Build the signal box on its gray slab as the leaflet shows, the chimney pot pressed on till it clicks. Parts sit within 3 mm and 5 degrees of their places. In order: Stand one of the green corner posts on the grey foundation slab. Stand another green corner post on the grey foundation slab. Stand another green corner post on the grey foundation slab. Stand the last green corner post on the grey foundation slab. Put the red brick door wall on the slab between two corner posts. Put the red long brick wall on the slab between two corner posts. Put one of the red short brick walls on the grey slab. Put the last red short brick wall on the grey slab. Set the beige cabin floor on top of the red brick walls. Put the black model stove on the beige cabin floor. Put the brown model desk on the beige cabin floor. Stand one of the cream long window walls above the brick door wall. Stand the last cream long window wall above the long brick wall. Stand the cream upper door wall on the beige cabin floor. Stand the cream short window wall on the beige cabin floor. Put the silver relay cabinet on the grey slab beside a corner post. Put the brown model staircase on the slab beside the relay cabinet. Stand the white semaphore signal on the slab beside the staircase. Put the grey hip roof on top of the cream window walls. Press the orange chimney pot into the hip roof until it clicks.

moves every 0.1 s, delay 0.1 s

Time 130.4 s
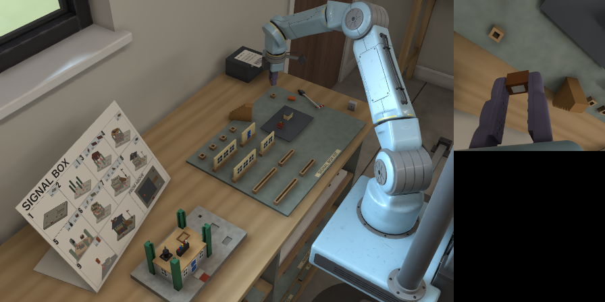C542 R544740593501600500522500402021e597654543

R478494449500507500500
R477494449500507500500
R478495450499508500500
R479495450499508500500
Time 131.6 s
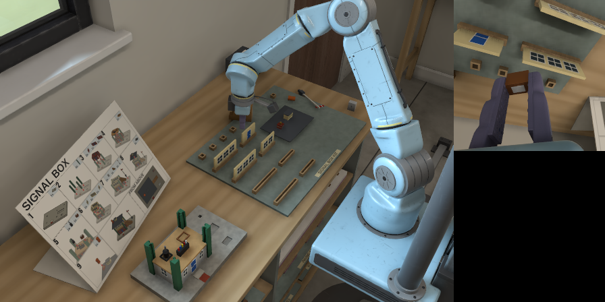C542 R515733527501600500486500401021e578632513

R478494450500508500500
R478495449500508500500e484497480
R479495449499507500500
R479495449499507500500
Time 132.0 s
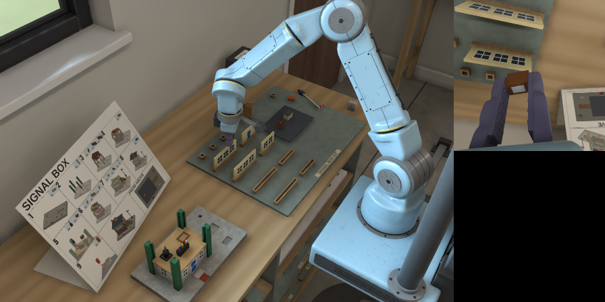C542 R504730502501600501473501404021e568630501

R478495449500508500500
R478495449500508500500
R479495450500507500500
R478495449500508500500
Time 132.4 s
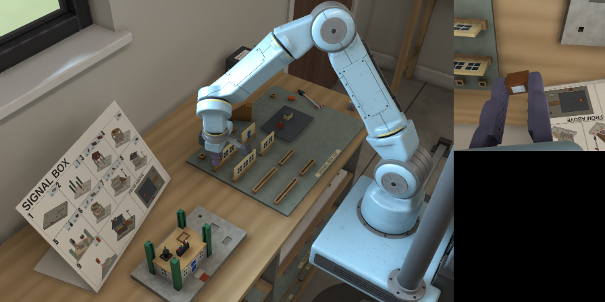C542 R495728483501600501463501407021e561630493

R479495449500508500500
R479495450499507501500
R479495449499507501500e480510478
R478495449500508500500
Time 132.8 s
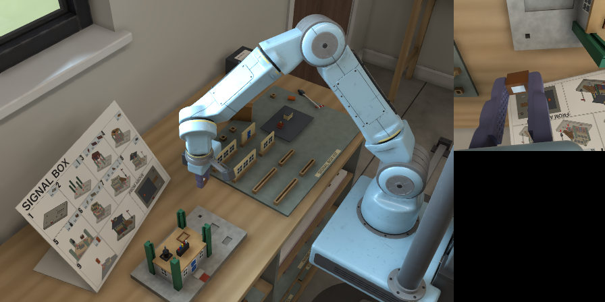C542 R485726460500600500452501412021e553632482

R479497451500508500500
R480503453500507500500
R483512460500506500500
R488524473500504500500
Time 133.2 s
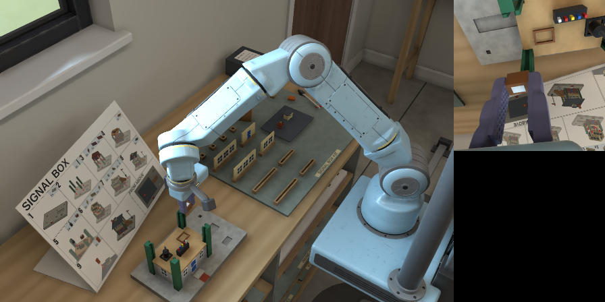C542 R475727437501600501442501419021e541640468

R495533488500502500500
R498532497
R500524500
R501513500
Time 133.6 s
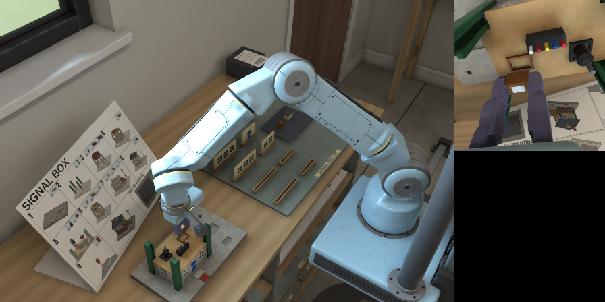C542 R474740434501600501440501420021e535646465

R500504500
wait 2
R500500500
R500502500
R500504500
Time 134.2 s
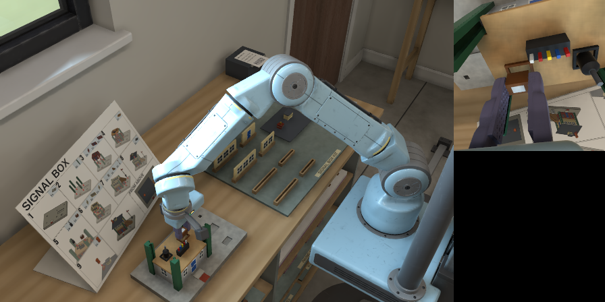C542 R474741434501600501440501420021e534647465

R500505500
R500505500
R500505500
R500505500e497504504
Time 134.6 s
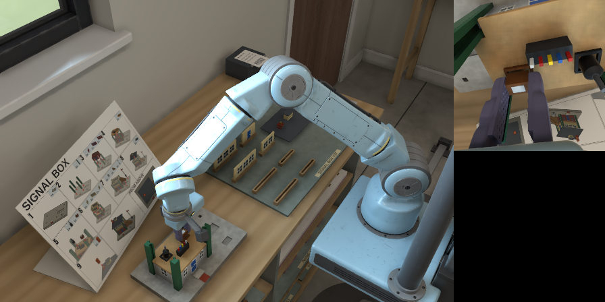C542 R474743434501600501440501420021e534648465

Re498503504
hold
hold
R499500500500500500510
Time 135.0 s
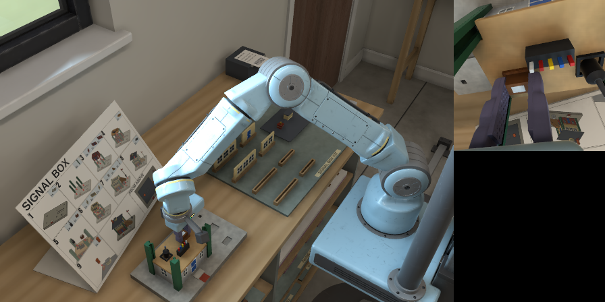C542 R474744434501600501441501420021e533649466

R499500500500500500509
R500500500
hold
hold
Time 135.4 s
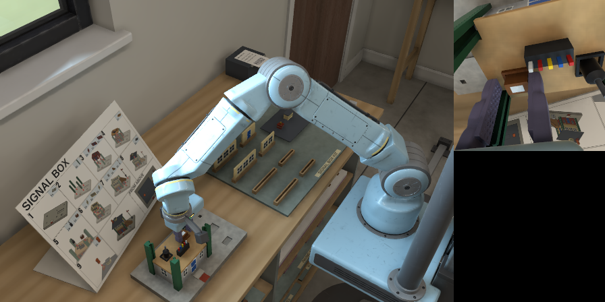C542 R473744434501600501441501420030e533649466

hold
R499500499
hold
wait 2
R500490500
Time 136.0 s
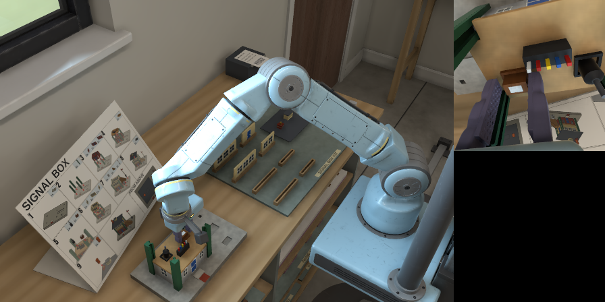C542 R473744434501600501441501420030e533649466

R500479500
R500469500
R501466503500499500500
R505467513500494500500
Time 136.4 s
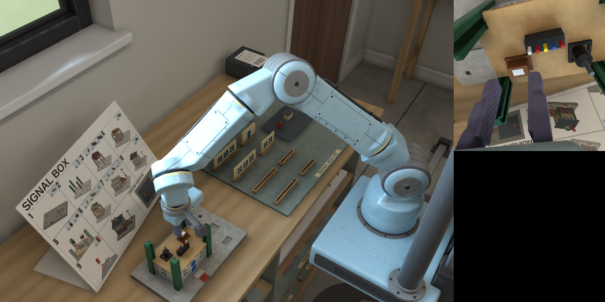C542 R473734434501600501441501420030e538643466

R509473524500488500483
R511488533500485500500
R512500537500482499500
R513506539500481499500
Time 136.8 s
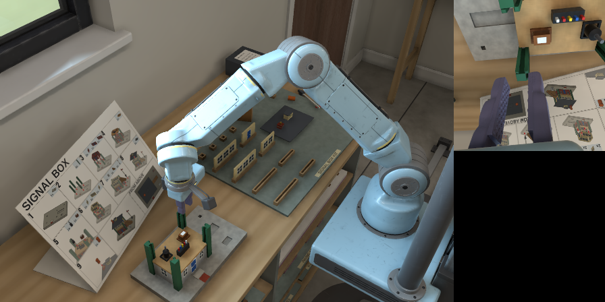C542 R477725445501600501456501410013e545637475

R513507539500482500500
R514507539500482500500e512496528
R514507539500481500500
R513507539500482500500
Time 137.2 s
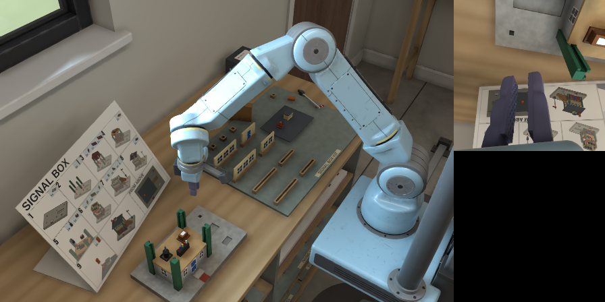C542 R484728462501600501484501401013e550636486

R513507538500482500500
R513507539500482500500
R514507539500482500500
R514507539500482500500
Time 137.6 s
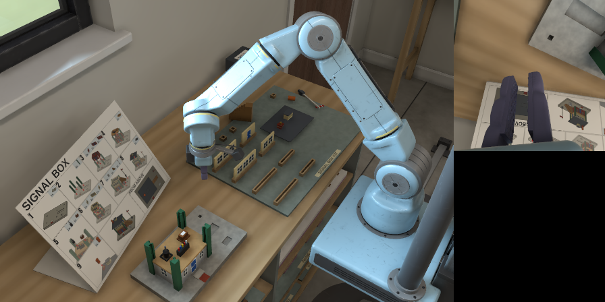C542 R490732479501600501512501401013e556635496

R513507539500481500500
R513507539500481500500
R513507539500482500500e514505526
R514507540500482500500e515506527
